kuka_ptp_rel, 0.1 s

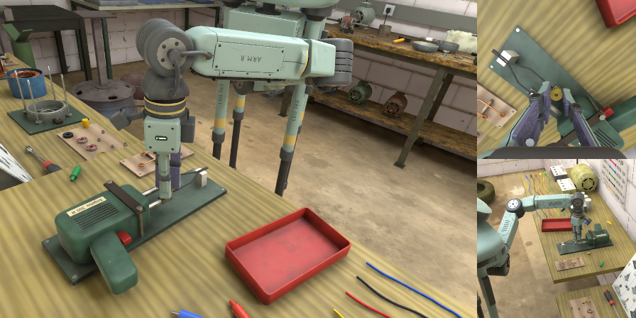R joints -46 112 85 88 68 95 26, 762 -9 969, 0 0 -100, 94 34 0, 19. Torso joints 609. Camera 1180 226 1336, -82 -21 -53, -31 95 11

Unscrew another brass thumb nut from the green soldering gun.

PTP_REL {A1 0.03, A2 -0.41, A3 -0.50, A4 -0.10, A5 0.41, A6 0.50, A7 -12.77}
GRIP(12.4)
SET_torso({t1 -0.8})
